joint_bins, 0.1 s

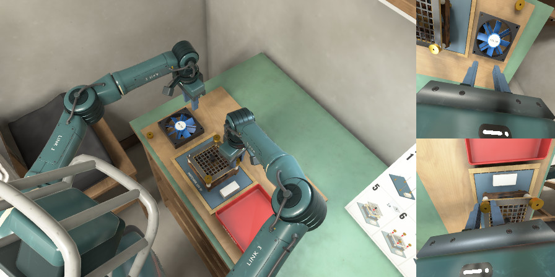R joints 112 12 -123 77 -61 69 159, 521 -55 908, 0 1 -100, -96 27 0, 22. L joints 97 18 -93 50 -84 93 -170, 613 164 960, 0 0 -100, 38 92 0, 34. Torso joints 336. Base. Camera 39 -272 1854, 45 30 -84, 51 -86 -3

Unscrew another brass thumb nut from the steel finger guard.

126 129 132 128 124 131 99 41 128 128 128 128 128 128 128 78 128 128 128 128
